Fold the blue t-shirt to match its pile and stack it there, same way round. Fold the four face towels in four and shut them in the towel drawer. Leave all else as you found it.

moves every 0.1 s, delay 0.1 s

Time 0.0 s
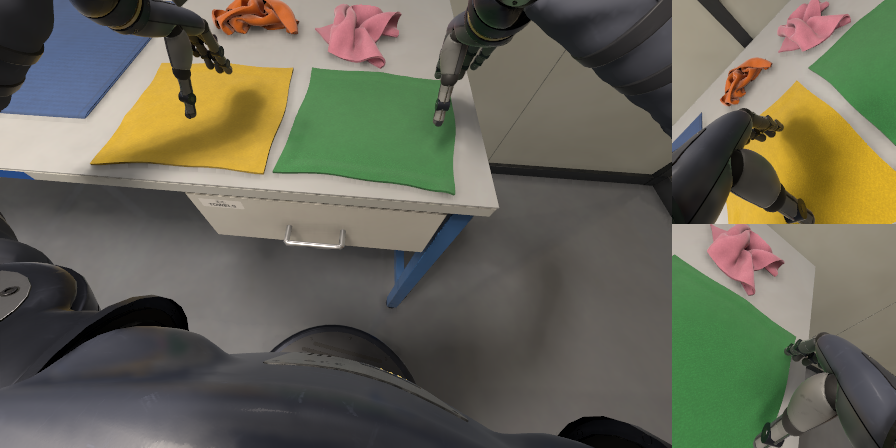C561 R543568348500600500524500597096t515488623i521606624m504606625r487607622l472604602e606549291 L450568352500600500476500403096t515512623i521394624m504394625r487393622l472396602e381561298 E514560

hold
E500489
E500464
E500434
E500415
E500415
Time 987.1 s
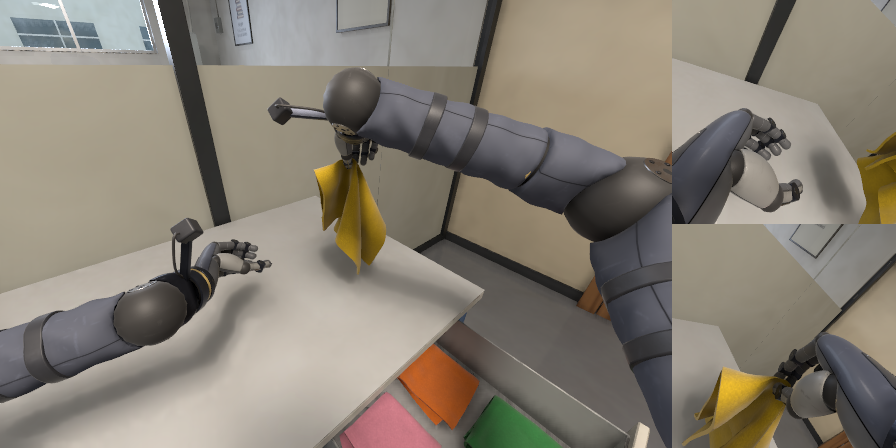C530 R508542384505590543510456589000t517545622i521560626m504560625r487553621l472555609e577532316 L463581357567542561567500426040t515481624i521426625m504426625r487425622l473423609e378572271 E492530

hold
hold
hold
hold
hold
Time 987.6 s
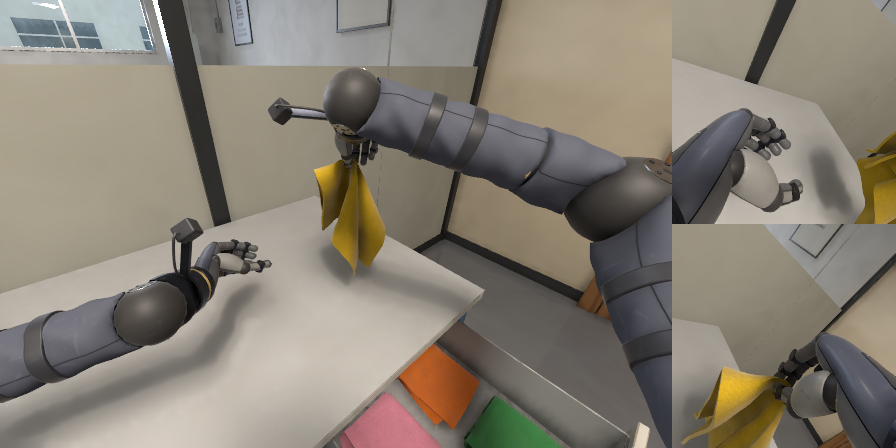C530 R508542384505590543510456589000t517545622i521560626m504560625r487553621l472555609e577532316 L463581357567542561567500426040t515481624i521426625m504426625r487425622l473423609e378572271 E492530

hold
hold
hold
hold
hold
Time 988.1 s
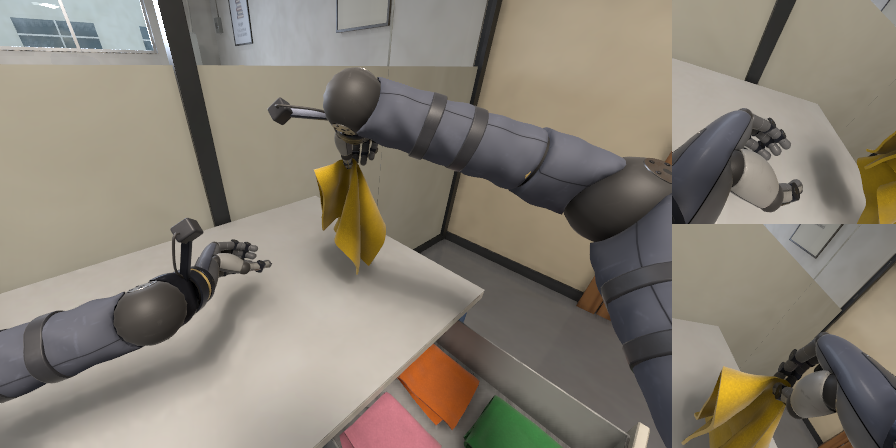C530 R508542384505590543510456589000t517545622i521560626m504560625r487553621l472555609e577532316 L463581357567542561567500426040t515481624i521426625m504426625r487425622l473423609e378572271 E492530

hold
hold
hold
hold
hold
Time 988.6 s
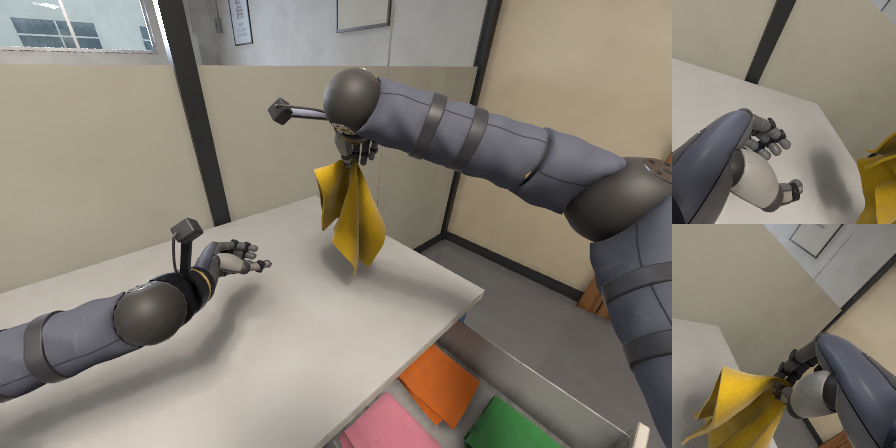C530 R508542384505590543510456589000t517545622i521560626m504560625r487553621l472555609e577532316 L463581357567542561567500426040t515481624i521426625m504426625r487425622l473423609e378572271 E492530

hold
hold
hold
hold
hold
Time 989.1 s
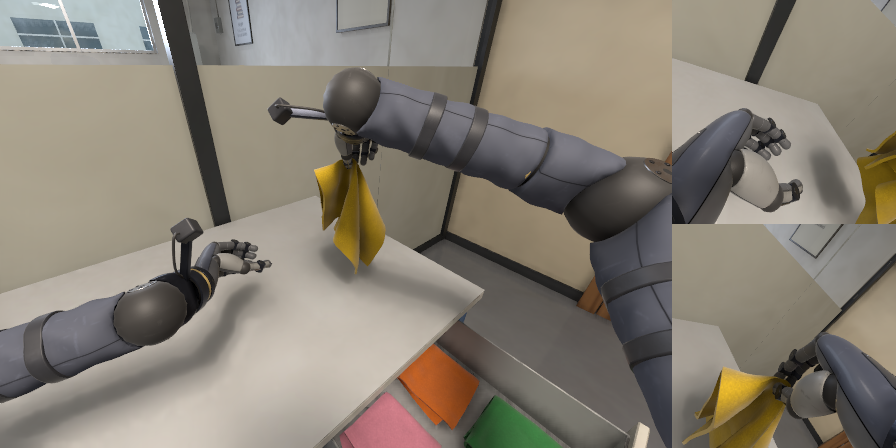C530 R508542384505590543510456589000t517545622i521560626m504560625r487553621l472555609e577532316 L463581357567542561567500426040t515481624i521426625m504426625r487425622l473423609e378572271 E492530

hold
hold
hold
hold
hold
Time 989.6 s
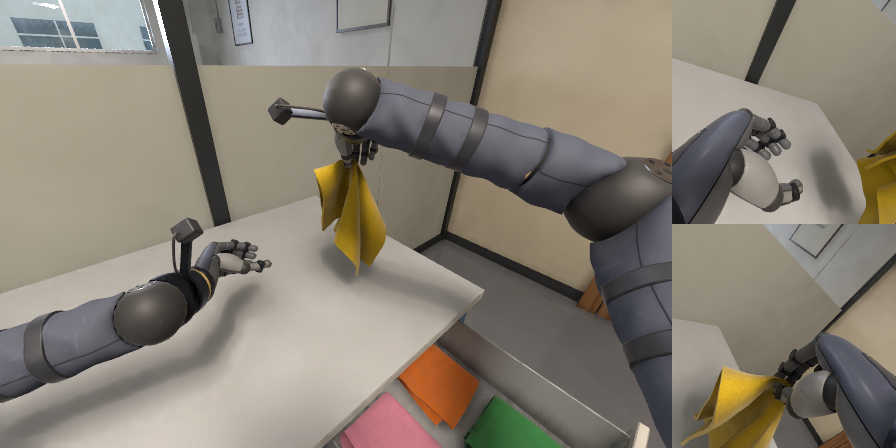C530 R508542384505590543510456589000t517545622i521560626m504560625r487553621l472555609e577532316 L463581357567542561567500426040t515481624i521426625m504426625r487425622l473423609e378572271 E492530

hold
hold
hold
hold
L504499502502499499500
L509497504503498498500r500502500l500502500
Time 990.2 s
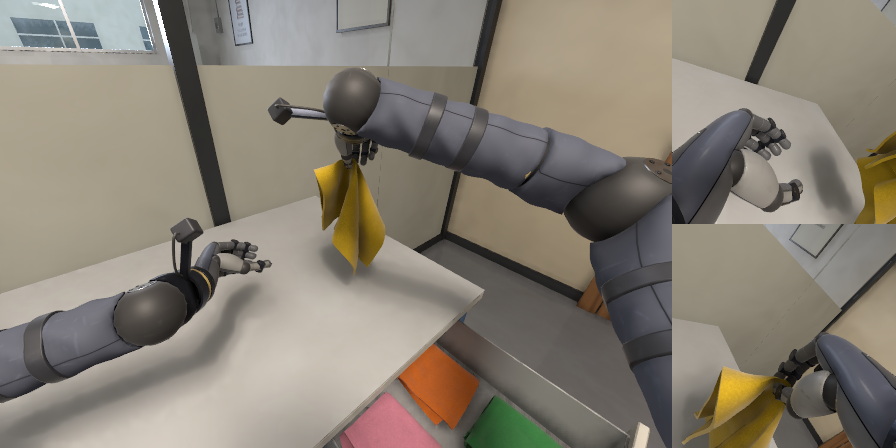C530 R508542384505590543510456589000t517545622i521560626m504560625r487553621l472555609e577532316 L463581357567542561567500426040t515481624i521426625m504426625r487425622l473423609e378572271 E492530

L515496506505496498500t501495500i500502500m500501500
L520495508507495497500t500497500i500503500m500503500r500503500
L526494510510494496500t501494500m500502500l500502500
L529492512512493495500t501487497i500507499m500504499r500504500l500504500e535529525
L532491513512493495500t499500500i500501500m501500500e540538522
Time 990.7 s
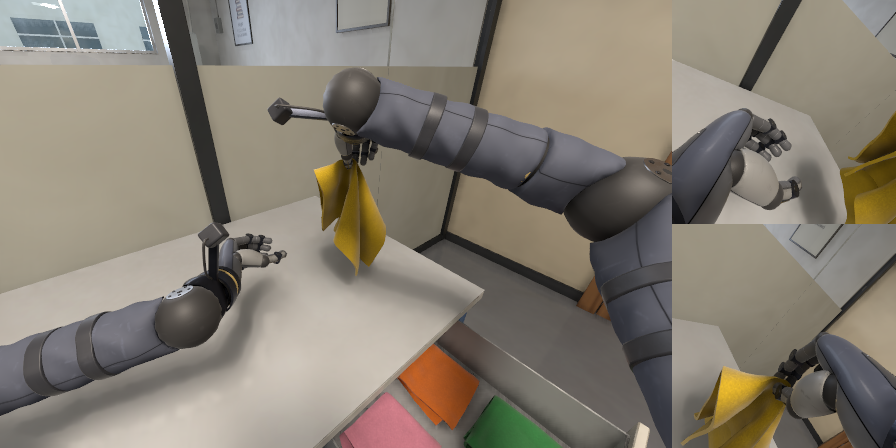C530 R508542384505590543510456589000t517545622i521560626m504560625r487553621l472555609e577532316 L472579362564531570573505432033t515477624i521429625m504428625r487428622l473426609e387578280 E492530

L531492513512493496500t500494499i500504500m500503500r500503500l500503500e545540518
L527493511511494497500t499504502i500501501l500502500e542534513
L522494509509495497500t500499500i500502500m500501500r500502500l500502500e536527508
L516495507507496498500t501490497i500506498m500503499e528519505
L512497505505497499500t500499500i500502500m500500501e520513503
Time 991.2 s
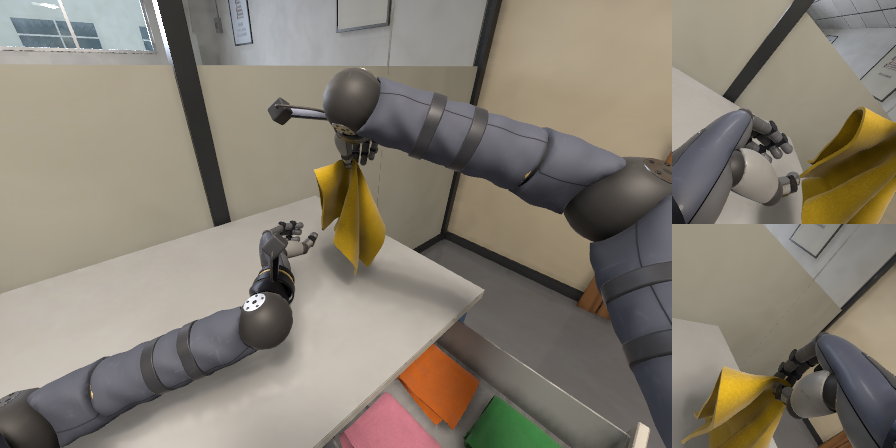C530 R508542384505590543510457589000t517545622i521560626m504560625r487553621l472555609e577532316 L486574369557511582581512442025t515472624i521433625m504431625r487432622l473430609e409597289 E492530

L506499502503499499500t500495499i500503499m500501500
Lt501492498i500505499m500503499
L500500500t500505501i500498500m500502500
Li500496501
hold
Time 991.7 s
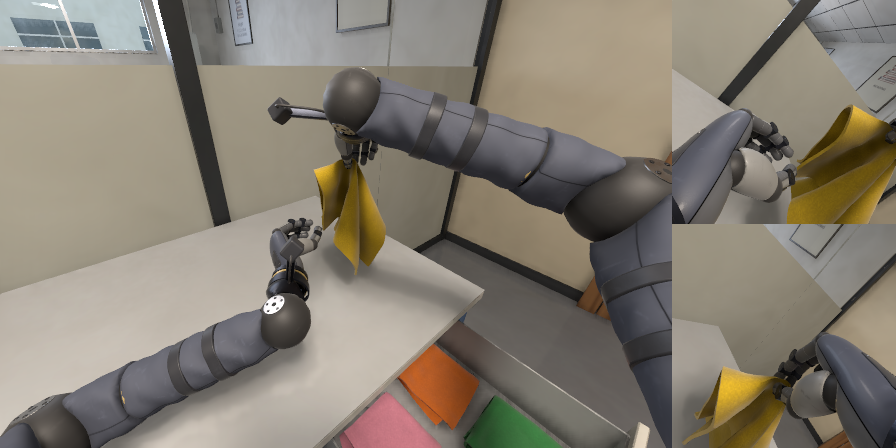C530 R508542384505590543510456589000t517545622i521560626m504560625r487553621l472555609e577532316 L490573370555506583582514445011t516463622i521439624m504434624r487433622l473431609e414600289 E492530

Li500498501
hold
hold
hold
hold
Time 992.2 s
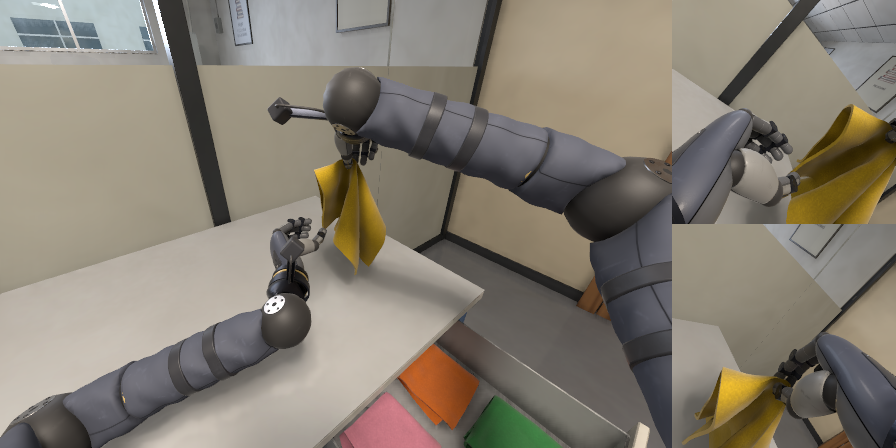C530 R508542384505590543510456589000t517545622i521560626m504560625r487553621l472555609e577532316 L490573370555506583582514445023t515472624i521434626m504434625r487433622l473431609e414600290 E492530

hold
hold
hold
hold
hold
hold
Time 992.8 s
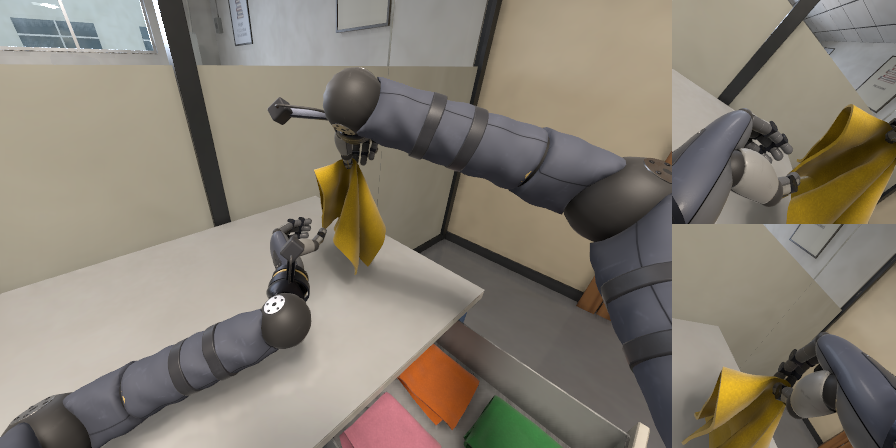C530 R508542384505590543510456589000t517545622i521560626m504560625r487553621l472555609e577532316 L490573370555506583582514445023t515472624i521434626m504434625r487433622l473431609e414600289 E492530

hold
L503500503l500501500
L506500507i500501500r500501500
L508501508t500496499i500503499m500501499
L508501508t500501500i500501500m500500501
L507500509t500497500i500502500m500501500
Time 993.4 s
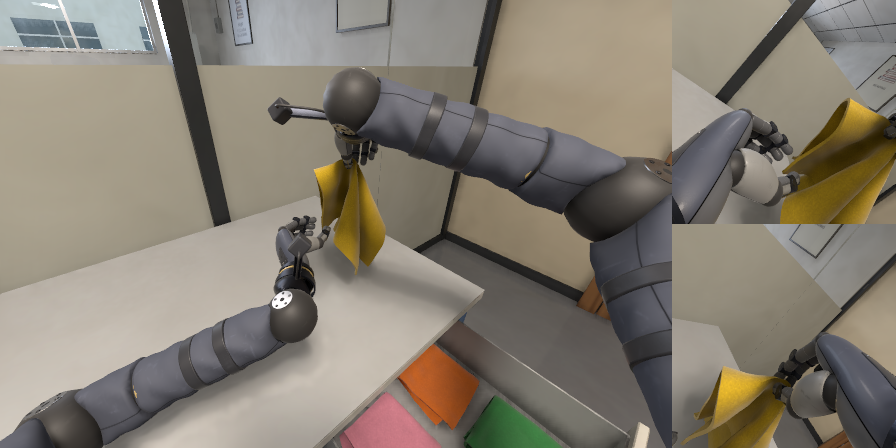C530 R508542384505590543510456589000t517545622i521560626m504560625r487553621l472555609e577532316 L492573373555506583582514445021t515470624i521436625m504434625r487434622l472432609e417600291 E492530

L507500509t500494499i500503500m500502500
L506501509t500501501i500499500m500501500
L506501509
L506500509m500499500
L506500509e507495505
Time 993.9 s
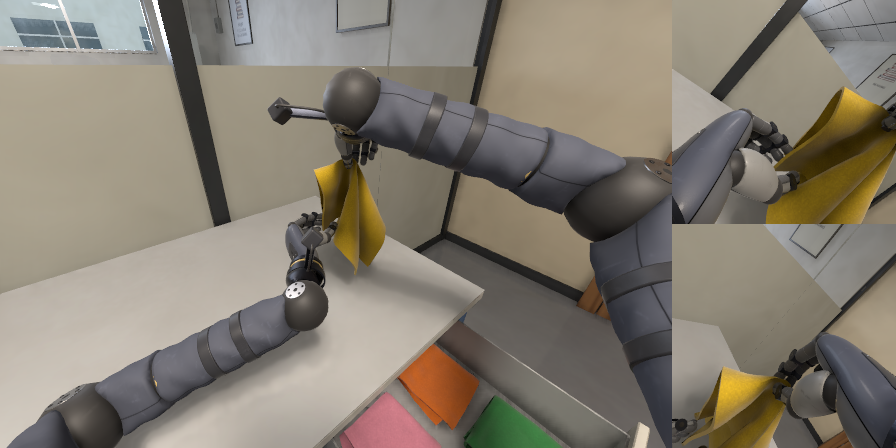C530 R508542384505590543510456589000t517545622i521560626m504560625r487553621l472555609e577532316 L496574378555506583582514445021t515471624i521435625m504435625r487434622l472432609e421599293 E492530

L504500505
hold
L500500500
Lt500496499i500501500m500501500r500506500l500506500
Lt500491498i500504499m500502499
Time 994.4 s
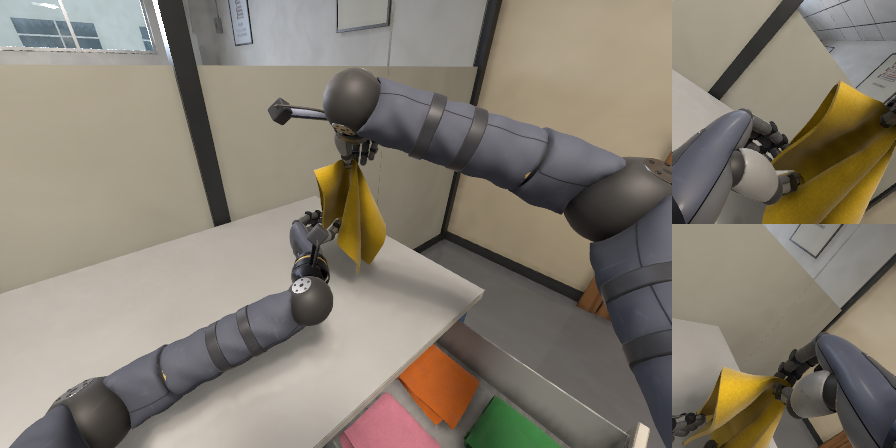C530 R508542384505590543510456589000t517545622i521560626m504560625r487553621l472555609e577532316 L497574381555506583582514445022t515472625i521435625m504435625r487435622l472432610e423598294 E492530

Lt501487496i500506498m500503499
Lt501489497i500506498m500503499
L499499500t501487495i500507498m500504499l500501500
Lt502485494i499508498m500505499
Lt502482492i499510497m500506498r500501500l500501500
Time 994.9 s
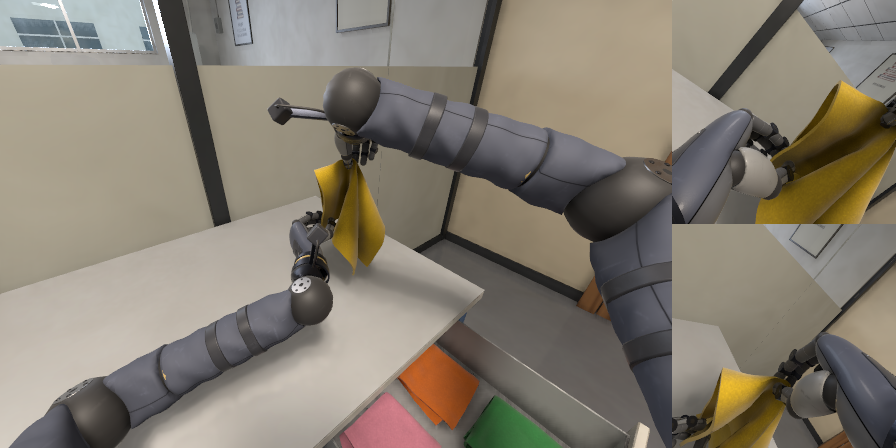C530 R508542384505590543510456589000t517545622i521560626m504560625r487553621l472555609e577532316 L497574381555506583582514445002t516457621i521441623m504439624r487440622l472438609e423598294 E492530

L499500500t503482491i499512496r500502500l500502500
Lt503481491i500513495m500505498r500503500l500503500
Li500514495
hold
L499500500t502481491i499515495m501505499r500501500l500501500
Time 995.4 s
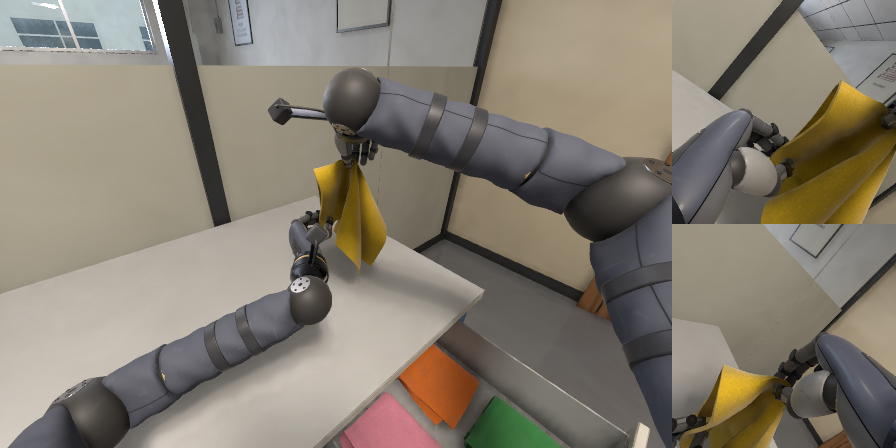C530 R508542384505590543510456589000t517545622i521560626m504560625r487553621l472555609e577532316 L497573381555506583582514445000t516454620i522441624m504442623r487443622l472441609e423598294 E492530

Lr500501500l500501500
Lt502481490i498516494m501506498r500502500l500502500
Lt502480490i498517494m500507498
hold
Lt502479489r500501500l500501500
Lt502478489i498517493m501507497r500502500l500502500
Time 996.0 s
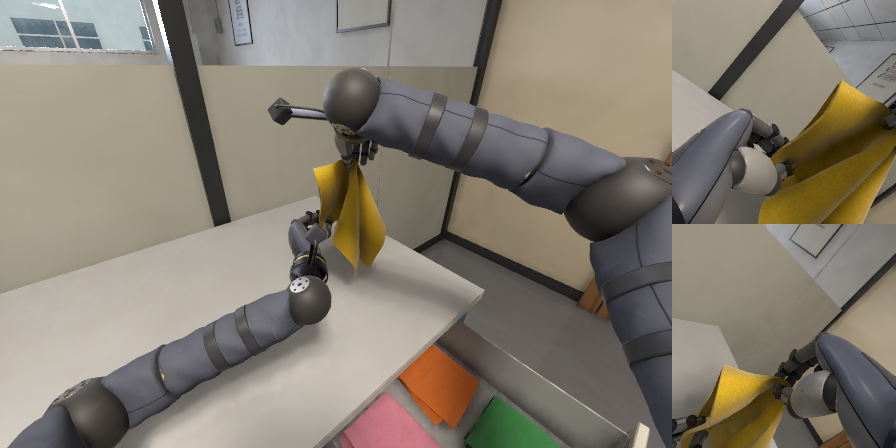C530 R508542384505590543510456589000t517545622i521560626m504560625r487553621l472555609e577532316 L497574381555506583582514445000t517455621i522441625m504443624r487445622l472443609e423598294 E492530

Li498518493
hold
hold
Lt502478488
hold
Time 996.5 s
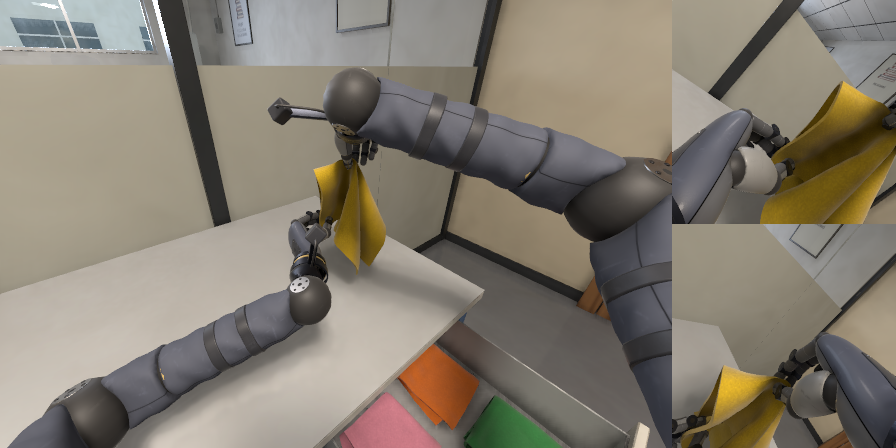C530 R508542384505590543510456589000t517545622i521560626m504560625r487553621l472555609e577532316 L497574381555506583582514445000t517454621i522441625m504444625r487447622l472445609e423598294 E492530

hold
hold
hold
R502500502500499501500 L499496499
R504501505500497502500 L497493498499500501500
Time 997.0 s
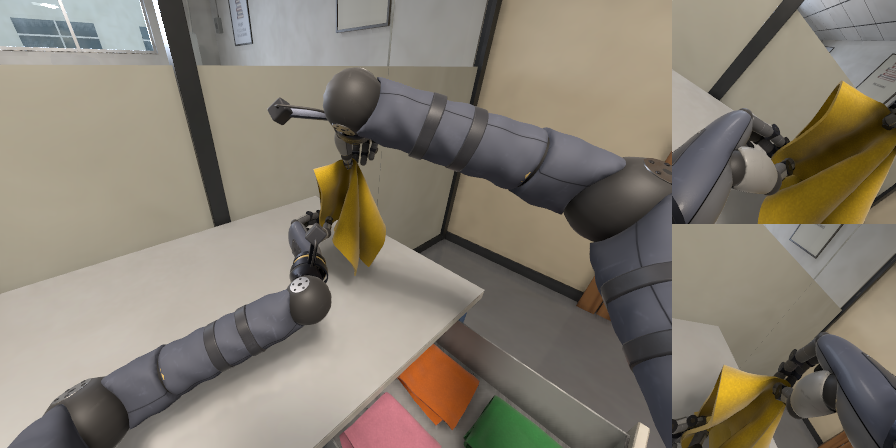C530 R508542384505590543510456589000t517545622i521560626m504560625r487553621l472555609e577532316 L497573381555506583582514445000t517454621i522441625m504444625r487447622l472445609e423598294 E492530

R507503508499495502500 L495489497498500503500
R509504511499494503500 L494485496497501503500
R510506513499492505500 L493481495497501504500e490485504
R510508513498491506500 L492479495496501505500e489481505
R510509511498491506500 L493478495496501506500
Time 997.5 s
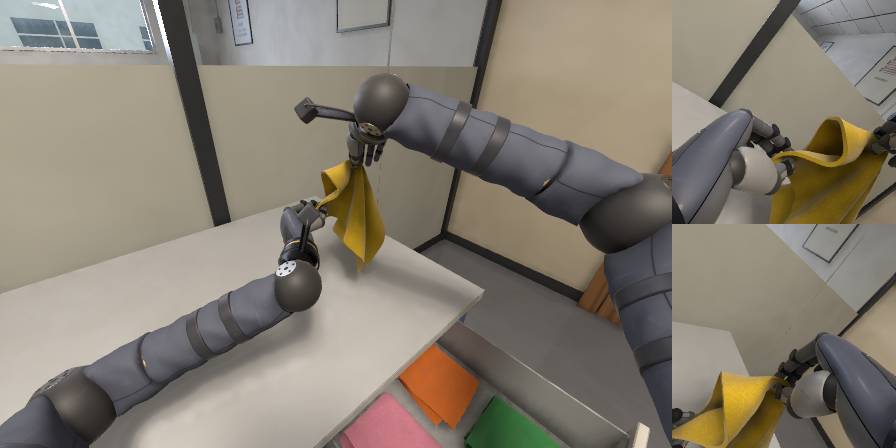C530 R512545390494591541503459591000t517545622i521560626m504559625r487553621l472555609e583536315 L493566379555513582581516443000t517454621i522441625m504444625r487447622l472445609e420594295 E492530

R508509510498491506500 L494477495495501506500
R507510509499490506500 L494477495495501506500
R506511507499491506500 L494478496495501506500e494479505
R504511505498492506500 L495481497495501505500e496479505
R503510504498493505500 L497484498496501505500
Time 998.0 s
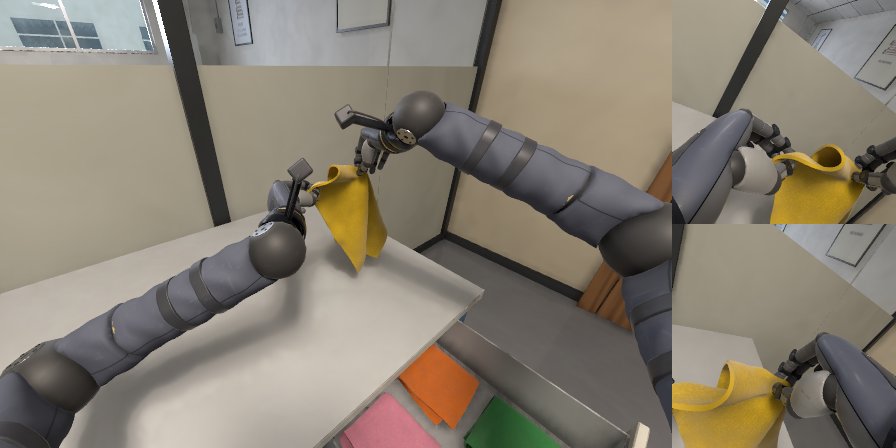C530 R515550395477591536491462592000t517545622i521560626m504559625r487553621l472555609e592544314 L490554376555527579578520440000t517454621i522441625m504444625r487447622l472445609e416583298 E492530

R502507503499495503500 L498489498497500504500
R501505502499497502500 L499492499498500503500
Rt500516493i499484494m500493498r500501501l500501500 L499494499497501502500
R501501501t499500499i500494497m500499499r500506501l500506500 L498495499497501502500
R501500501t498488502i500501499m500503500r500508500l500508500 L498496498497501504500
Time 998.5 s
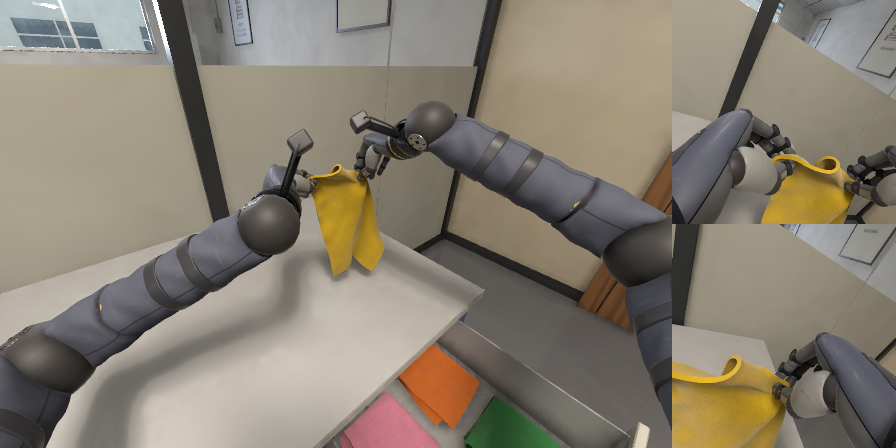C530 R515553396471590532487463592000t517544622i521560626m504559625r487553622l472555609e594548313 L489550375554535577576520438000t517454621i523441625m504444625r487447622l472445609e415577299 E492530

R501499501t497488502m500502500r500507500 L498495498497501506500
R501498501500499501500t497483502i500507500m500508500r500509500l500508500 L497494498496502506500
R501497500500499502500t499492501i500505500m500504500r500505500l501505500 L497494498496503506500
R502496501500499502500t500492500i500507500m500507500r500508500l501508500 L497492498496503507500
R504494501500499502500t500498500i500503500m500503500r500504500l500504500 L497492497496502508500
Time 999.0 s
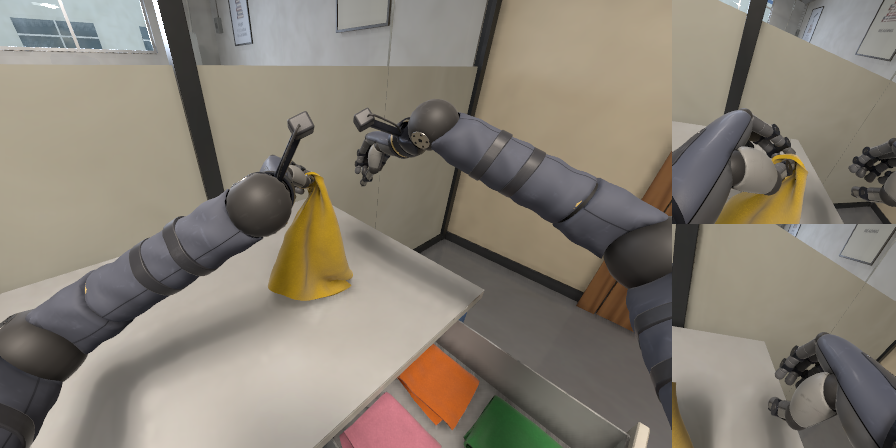C530 R516553396469590532487463592023t515527624i521565625m504566625r487565622l472567609e595548313 L488547374552546572571524434000t517454621i523441625m504444625r487447622l472445609e414572300 E492530

R507492502500499503500t500495500i500506500m500506500r500507500l500507500 L496491497496502508500e495482500
R509491502499499504500t500497500i500503500m500503500r500503500l500504500 L495491497495502508500
R511491502499499505500t500495500i500505500m500505500r500505500l500505500 L495490496495502508500
R511492502499499506500l500503500 L496491496496502507500
R508495501500500504500i500503500 L497495497498501504500
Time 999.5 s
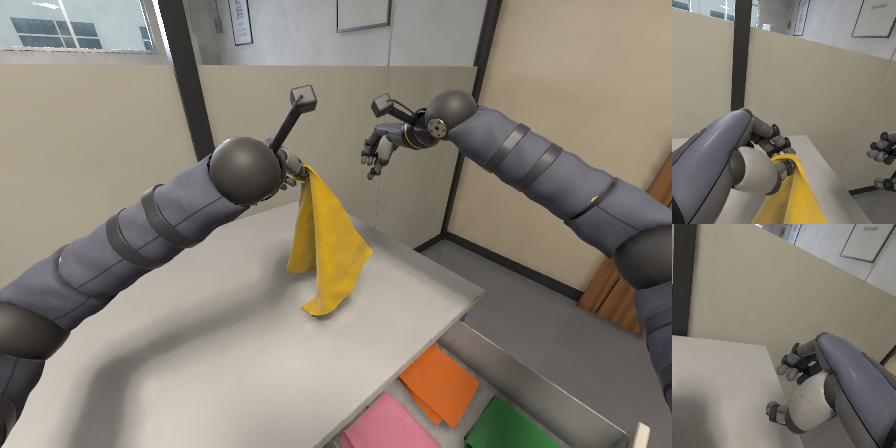C530 R520548398462587530487463592036t515521624i521572625m504573625r487573622l472575609e597548312 L485543372547559566564528429000t517454621i523441625m504444625r487447622l472445609e413563300 E492530

hold
hold
hold
hold
hold
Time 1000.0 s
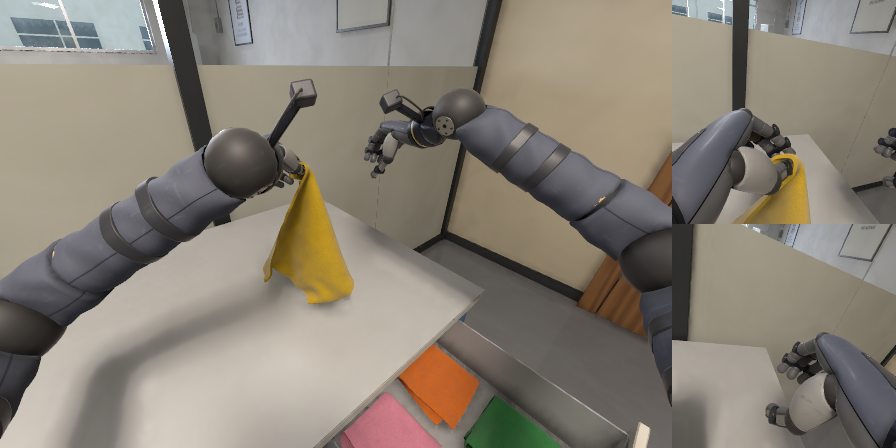C530 R521547398460587530488463592040t515520624i521574625m504574625r487575622l472576609e598549311 L485542372546561565563529428000t517454621i523441625m504444625r487447622l472445609e412561300 E492530

hold
hold
hold
hold
hold
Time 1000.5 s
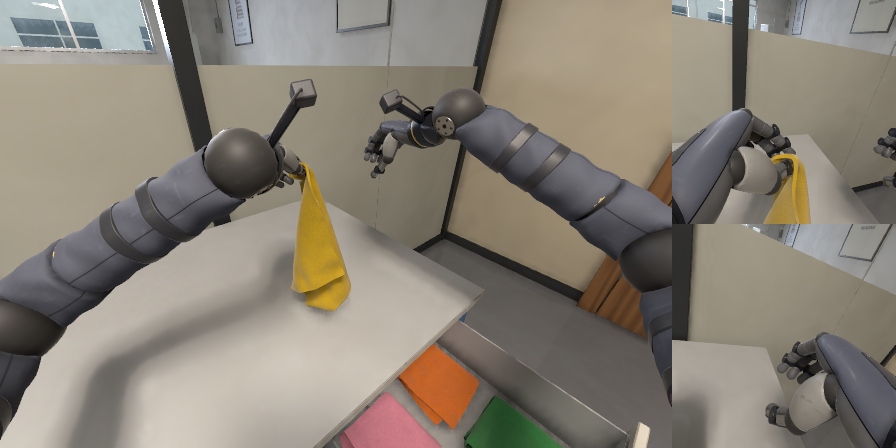C530 R521547398460587530488463592040t515520624i521574625m504574625r487575622l472576609e598549311 L485542372546561565563529428000t517454621i523441625m504444625r487447622l472445609e412561300 E492530

hold
hold
hold
hold
hold
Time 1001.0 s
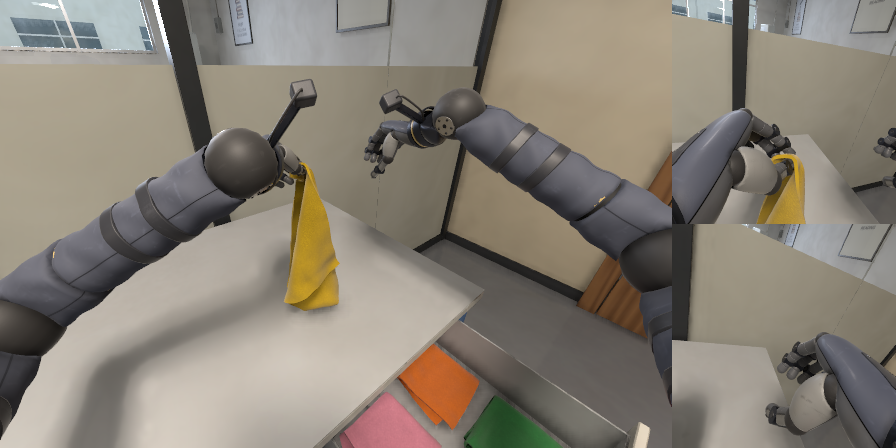C530 R521547398460587530488463592040t515520624i521574625m504574625r487575622l472576609e598549311 L485542372546561565563529428000t517454621i523441625m504444625r487447622l472445609e412561300 E492530

hold
hold
hold
hold
hold
